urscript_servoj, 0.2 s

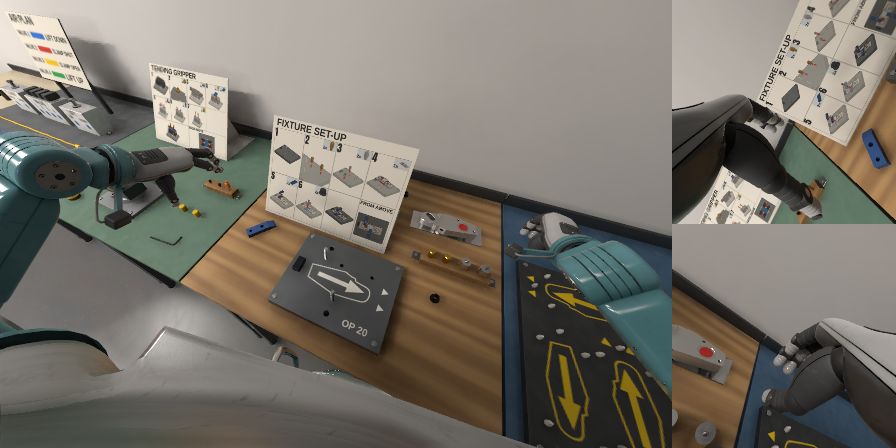R joints 19 48 -25 125 5 -77 62, 498 -320 155, 34 -6 -94, 88 -32 34, 33, tips 15 23 124, 24 70 125, 6 71 125. L joints -18 54 39 132 63 -66 -15, 399 419 241, 36 18 -91, -85 46 -25, 96, tips 15 12 123, 21 -106 124, 4 -106 125. Torso joints 406. Base. Camera 112 20 576, 60 16 -78, 26 -97 0
servoj([0.3334, 0.8452, -0.4346, 2.1742, 0.0945, -1.3469, 1.0753]) # right
rq_move(169) # right
set_thumb([0.015, 0.023, 0.124]) # right
set_index([0.024, 0.070, 0.125]) # right
set_middle([0.006, 0.071, 0.125]) # right
servoj([-0.3147, 0.9407, 0.6775, 2.3102, 1.0955, -1.1569, -0.2540]) # left
rq_move(0) # left
set_thumb([0.015, 0.012, 0.123]) # left
set_index([0.021, -0.106, 0.124]) # left
set_middle([0.004, -0.106, 0.125]) # left
set_torso([0.406])
set_base([0.000, 0.000, 0.0000])

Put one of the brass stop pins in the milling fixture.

servoj([0.3312, 0.8472, -0.4328, 2.1749, 0.0955, -1.3442, 1.0763]) # right
set_thumb([0.015, 0.023, 0.125]) # right
set_index([0.023, 0.071, 0.125]) # right
set_middle([0.006, 0.070, 0.125]) # right
servoj([-0.3142, 0.9414, 0.6765, 2.3124, 1.0934, -1.1581, -0.2510]) # left
set_base([-0.026, -0.013, 0.1102])
